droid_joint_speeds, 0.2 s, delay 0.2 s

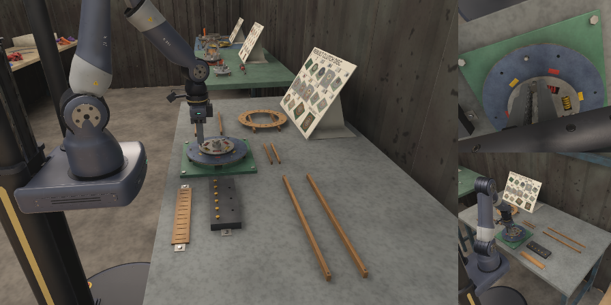R joints -22 25 115 0 40 23, 354 122 75, 0 0 -100, 1 100 0, 10. Torso joints 538. Base. Camera 386 -814 498, 6 89 -46, 100 -8 -3

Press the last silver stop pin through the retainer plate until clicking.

[0.01, 0.06, 0.00, 0.00, -0.05, -0.01, 1.00, 0.000, 0.000, 0.000, 0.00]
